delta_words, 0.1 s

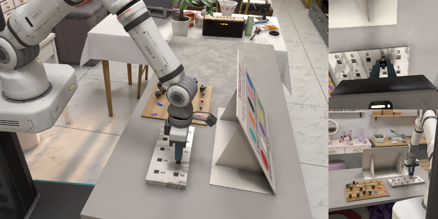R 55 635 677, 0 100 0, -17 0 -98, 18. Base. Camera 699, 1 57 82, 100 -1 0

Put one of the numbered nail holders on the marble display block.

R down 9 away 1 tipaway 0 close 5 B500500500
